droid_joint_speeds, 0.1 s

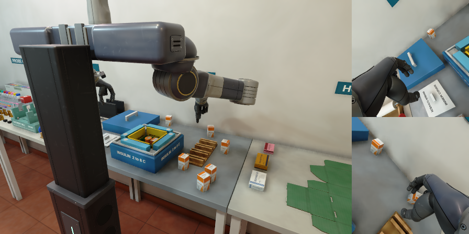R joints 26 75 -97 72 55 -48 40, 622 -72 146, 0 1 -100, 95 32 0, 48, tips 15 15 125, 24 78 126, 6 78 125, -10 40 66, -22 39 59. L joints 53 27 -8 119 32 -113 -24, 383 390 252, 0 0 -100, -100 0 0, 48, tips 15 -15 124, 23 -78 125, 6 -78 125, -10 -40 66, -21 -39 60. Torso joints 707. Base. Camera -421 -478 589, 82 44 -36, 47 -88 0

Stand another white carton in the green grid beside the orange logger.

[-0.28, -0.06, 0.34, -1.24, 1.11, 0.27, -1.87, 0.48, 0.000, 0.000, 0.000, 0.000, 0.000, 0.000, 0.000, 0.000, 0.000, 0.000, 0.000, 0.000, 0.000, 0.000, 0.000, 0.00, 0.00, 0.00, 0.00, 0.00, 0.00, 0.00, 0.50, 0.000, 0.000, 0.000, 0.000, 0.000, 0.000, 0.000, 0.000, 0.000, 0.000, 0.000, 0.000, 0.000, 0.000, 0.000, 0.000, 0.000, 0.000, 0.00]
